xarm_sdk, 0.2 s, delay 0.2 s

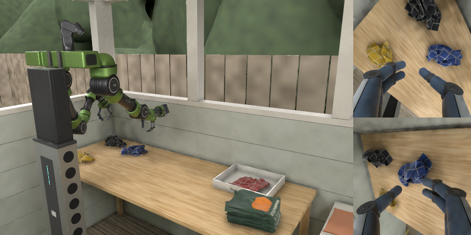R 686 83 1013, -8 46 -89, 16 -87 -47, 39, tips 0 -29 145, 12 28 147, -12 27 146. L 508 350 1093, 0 0 -100, 71 -70 0, 26, tips 0 22 145, 12 -21 147, -12 -21 147. Base. Camera -909 -1473 1659, 76 60 -25, 61 -79 -2
right.set_servo_cartesian([686.0, 83.2, 1013.0, -152.3, 0.1, 10.2])
right.set_gripper_position(265)
right.move_thumb(0.0, -29.0, 145.4)
right.move_index(11.5, 27.8, 146.8)
right.move_middle(-11.5, 27.2, 146.2)
left.set_servo_cartesian([508.2, 350.5, 1093.0, 179.8, 0.1, 45.2])
left.set_gripper_position(176)
left.move_thumb(0.0, 22.3, 145.4)
left.move_index(11.5, -20.8, 146.9)
left.move_middle(-11.5, -21.0, 146.8)
base.move(0.0, 0.0, 0.0)

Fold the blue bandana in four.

right.set_servo_cartesian([686.3, 83.2, 960.8, -152.3, 0.1, 10.2])
right.set_gripper_position(263)
right.move_thumb(0.0, -28.5, 145.4)
right.move_index(11.5, 27.9, 146.7)
right.move_middle(-11.5, 27.3, 146.1)
left.set_servo_cartesian([508.1, 350.4, 1040.7, 179.8, 0.1, 45.1])
left.move_thumb(0.0, 22.1, 145.8)
left.move_index(11.5, -20.9, 147.3)
left.move_middle(-11.5, -21.0, 146.9)
